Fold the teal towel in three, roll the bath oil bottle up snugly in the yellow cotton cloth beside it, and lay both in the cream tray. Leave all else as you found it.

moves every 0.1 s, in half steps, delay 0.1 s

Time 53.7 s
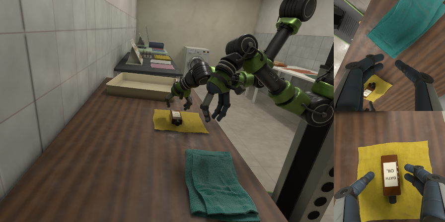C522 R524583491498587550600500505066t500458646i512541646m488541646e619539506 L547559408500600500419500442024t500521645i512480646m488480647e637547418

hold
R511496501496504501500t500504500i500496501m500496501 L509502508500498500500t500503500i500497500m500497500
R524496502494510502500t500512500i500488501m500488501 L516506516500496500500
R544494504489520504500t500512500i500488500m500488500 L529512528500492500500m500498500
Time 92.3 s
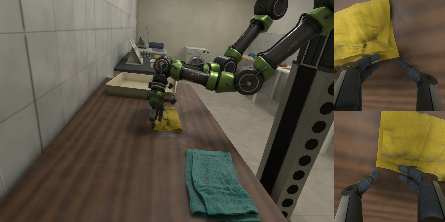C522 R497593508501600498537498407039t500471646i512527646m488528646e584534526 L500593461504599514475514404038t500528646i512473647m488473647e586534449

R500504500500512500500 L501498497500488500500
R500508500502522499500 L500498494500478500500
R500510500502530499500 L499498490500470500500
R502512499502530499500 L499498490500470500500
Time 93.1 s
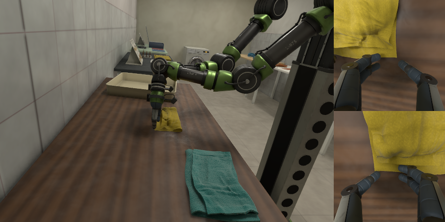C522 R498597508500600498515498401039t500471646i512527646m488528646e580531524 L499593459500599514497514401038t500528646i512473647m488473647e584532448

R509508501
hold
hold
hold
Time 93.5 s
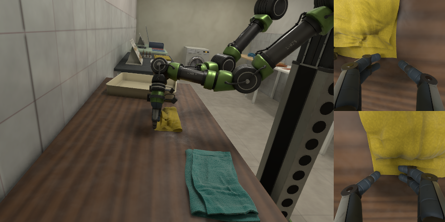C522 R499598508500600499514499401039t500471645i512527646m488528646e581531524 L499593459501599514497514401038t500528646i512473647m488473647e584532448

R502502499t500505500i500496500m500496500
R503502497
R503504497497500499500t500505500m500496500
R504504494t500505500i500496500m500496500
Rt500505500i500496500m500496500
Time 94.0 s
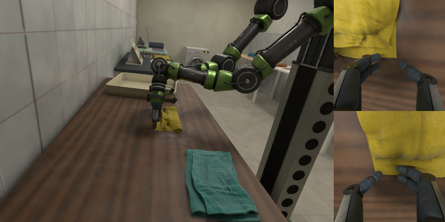C522 R499598508501600498514498401030t500476645i512523646m488523646e581531524 L499593459501599514497514401038t500528646i512473647m488473647e584532449

R504504494496500499500m500496500
Rt500504500i500496500m500496500
R505504496t500504500i500496500m500496500
R505504496t500504500m500496500
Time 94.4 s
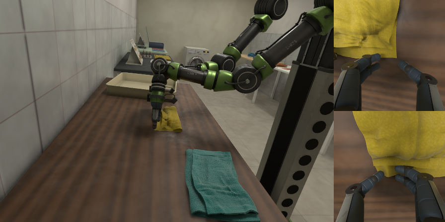C522 R499598507501600497514497401019t500482645i512518646m488518646e581531524 L499593459501599514497514401038t500528646i512473647m488473647e584532449

R504504494t500504500i500496500m500496500
R504504494497500499500i500496500m500496500
Rt500503501m500496501
R503504497496500499500t500503501i500496500m500496500
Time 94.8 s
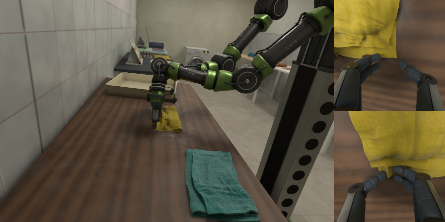C522 R499598506501600496514496401012t500485645i512515646m488514647e581531523 L499593459501599514497514401038t500528646i512473647m488473647e584532449

R503504497t500503501i500496501m500495500
R505504496t500504501m500494500
R504504494t500504500i500495500m500495500
Rt500504501i500494500m500495500
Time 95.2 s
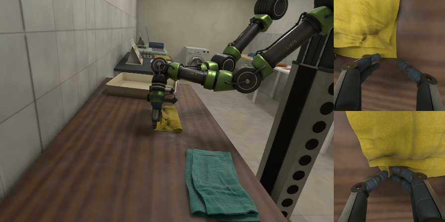C522 R499598505501600495514495401001t500491645i512510647m488508647e581531523 L499593459501599514497514401038t500528646i512473647m488473647e584532449

Rt500504501i500494500m500494500
Rt500504501i500494500m500494500
Rt500499500i500493499m500493499
Rt500503498i500496498m500496498
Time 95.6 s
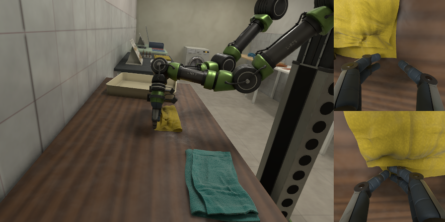C522 R499598505501600495514495401000t500491646i512506648m488506648e580531523 L499593459500599514497514401038t500528646i512473647m488473647e584532448

Rt500508497i500493497m500492497
R503506503496500499500t500513494i500490495m500490495 L501500502498500501500
R503504503489500499500t500515494i500489495m500488495 L502502506
R504500505480500496500 L501504510494500500500
R502498506471500495500t500514494i500489495 L501508515492500501500
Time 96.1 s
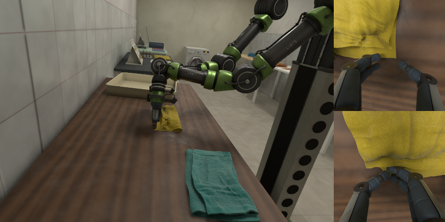C522 R499598505501600491514491401000t500493646i512506647m488506648e581532525 L499593459500599513497513401038t500528646i512473647m488473647e584532449

R500494506466500495500 L500510517489500499500
R500494506466500495500 L501510516487498500500
R499492504472500497500 L504510518488500502500
R501494502480500498500 L508512516490500501500
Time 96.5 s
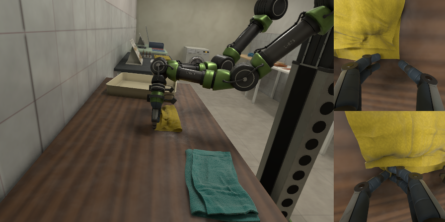C522 R499597505504596472513472405000t500493646i512506647m488506648e582533530 L499595462500600507497507400038t500528646i512473647m488473647e582530452

R501494502489500499500m500488494 L512512515492500501500
L513512513
L511512507496500499500
L510510503
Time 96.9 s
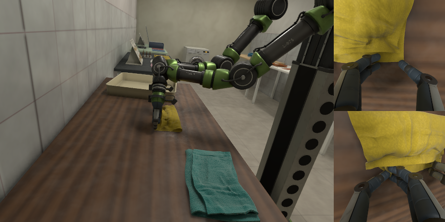C522 R499597505505594466513466407000t500493646i512506647m488506648e582534531 L500597464500600502497502400038t500528646i512473647m488473647e583530454

L504506501
hold
hold
Lt500499500i500501500
L503502501t500495500i500505500m500505500
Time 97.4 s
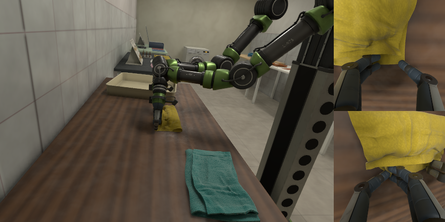C522 R499597505505594466513466407000t500493646i512506647m488506648e582534531 L501598464500600501497501400038t500528645i512473647m488473646e583530454

L503504503502500499500
L504504505t500495500i500505500
L504504505504500501500t500495500i500505500m500505500
Lt500495500i500505500m500505500
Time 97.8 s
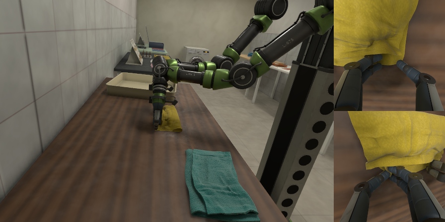C522 R499597505505594466513466407000t500493646i512506647m488506648e582534531 L501598465500600502497502400027t500523645i512478647m488478647e583530455

L503506503i500506500m500505500
L504506505t500496500i500506500m500505500
L504506505502500499500t500496500i500506500m500505500
L504506505t500496500i500506499m500505500
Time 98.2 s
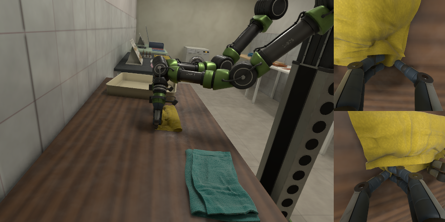C522 R499597505505594466513466407000t500493646i512506647m488506648e582534531 L501598466500600503497503400017t500518645i512484647m488484647e583530455

L503506503504500499500t500496501i500506500m500505500
L503506503t500497501i500506500m500505500
L503504503t500496501i500505500m500505500
L504506505t500496500i500506499m500505500
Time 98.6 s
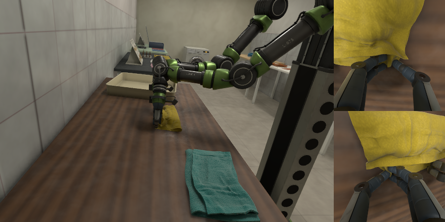C522 R499597505505594466513466407000t500493646i512506647m488506648e582534531 L501598467500600504498504400008t500513645i512489647m488488647e583530455

L504506505502500499500t500495500i500507499m500506500
Lt500495500
L503506503504500499500i500505500m500506500
L503506503t500495500i500505500m500506499
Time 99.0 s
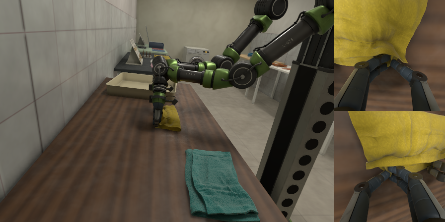C522 R499597505505594466513466407000t500493646i512506647m488506648e582534531 L501598467500600505498505400000t500510646i512494647m488492647e583530455

L503506503t500501500i500506500m500502499
Lt500497499i500503499m500504499
Lt500492497i500506497m500507497
Lt500487495i500509495m500511496
L504506501t500487494i500510495m500511495
hold
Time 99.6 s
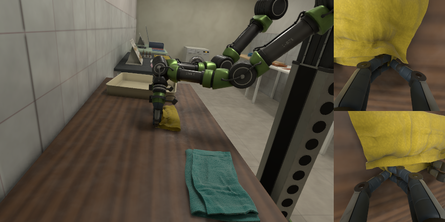C522 R499597505505594466513466407000t500493646i512506647m488506648e582534531 L501598468500600505498505400000t500508645i512495647m488494647e582530455

L504506501501500502500
R502498499501500504500 L504504501502500506500
R504498499502500512500 L506502500504502511500
R506498500505500521500 L506500498509502520500
R510498499507502532500 L508498497512504528500
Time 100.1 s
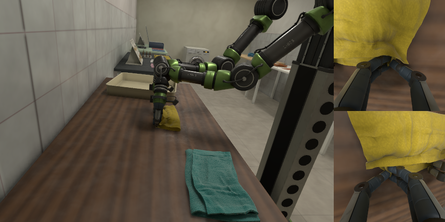C522 R499597505499595467515468407000t500493646i512506647m488506648e585536531 L501598468494600507497507400000t500508645i512496647m488494647e587533454

R510496499509502539500 L509494497512504536500
R510496499509502544500 L510492499512504540500
R510494499509502544500 L508488499512504542500
R512494498507502544500 L508486499512502542500
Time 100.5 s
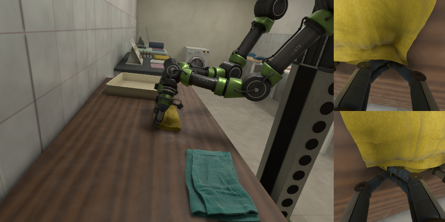C522 R500596505476593473521477405000t500493646i512506647m488506648e598543533 L502597468473595515492513401000t500508645i512495647m488495647e600542449

R512492498505502545500 L510486499509502544500
R513490500502502544500 L513486500505502545500
R515486501500500544500 L515484501500502544500
R517482500498500543500 L517482500499500545500
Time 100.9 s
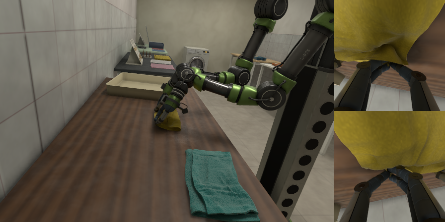C522 R501594505452584475525486404000t500493646i512506647m488506648e612548536 L503594468449584519487514402000t500508645i512495647m488495647e615547445

R524480502497500541500 L523480500498500543500
R528476501497500539500 L530478500498500539500
R537474502498500530500 L537474502500500530500
R539476502499500522500 L539474502499500522500
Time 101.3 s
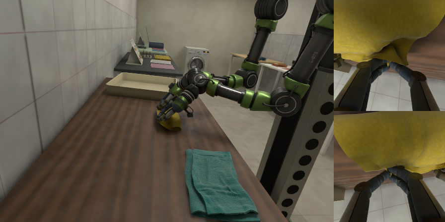C522 R506590505433569474528491404000t500493646i512506647m488506648e625550541 L508589468430569518484509402000t500508645i512496647m488495647e627550441

R535480503 L534480501
R526488502500500506500 L526488502
hold
R506498500
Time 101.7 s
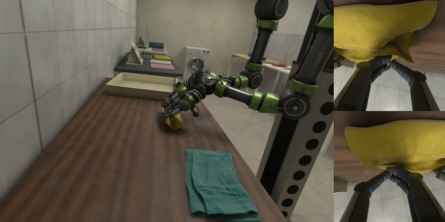C522 R510587506430567474528492404000t500493646i512506647m488506648e630551544 L512587468428567518484509402000t500508645i512496647m488495647e633551438

hold
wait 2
R506498500499500498500 L506498500
R513498500499500496500 L513498500501500497500
R522496501499500492500 L522496501500500494500
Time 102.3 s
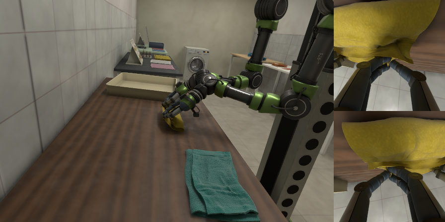C522 R511587506431567473528491404000t500493646i512506647m488506648e631551544 L512587468428567518484509402000t500508645i512496647m488495647e633551438

R528496503501500489500 L528496503501500489500
R532498502501500485500 L532496502501500485500
R532498502501500485500 L532498502500500483500
R530500500500500483500 L530500500500500483500
